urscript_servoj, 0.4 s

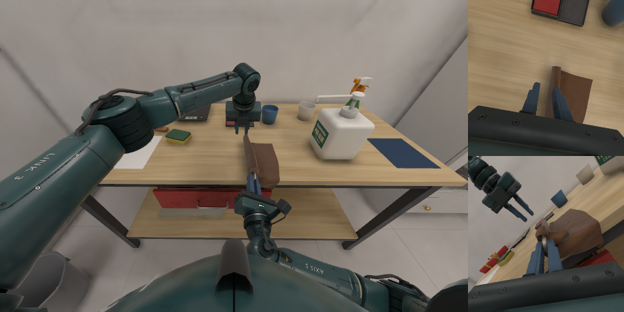R joints 16 25 -68 121 -62 -75 105, 432 -60 781, 100 -1 0, -1 -88 -48, 8. L joints 92 -1 -86 53 75 -84 -126, 614 -29 846, 31 1 -95, -1 -100 -1, 24. Torso joints 234. Base. Head 0 42. Camera 113 0 1168, 74 0 -67, 0 -100 0
servoj([0.2780, 0.4293, -1.1951, 2.1189, -1.0811, -1.3157, 1.8349]) # right
rq_move(236) # right
servoj([1.6079, -0.0247, -1.5043, 0.9222, 1.3025, -1.4664, -2.2066]) # left
rq_move(200) # left
set_torso([0.234])
set_base([0.000, 0.000, 0.0000])
set_head([0.0003, 0.7342])

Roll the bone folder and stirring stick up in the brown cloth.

servoj([0.2380, 0.4281, -1.1550, 2.1228, -1.0978, -1.2820, 2.1034]) # right
rq_move(242) # right
set_base([0.000, 0.000, 0.0001])
set_head([-0.0026, 0.7342])
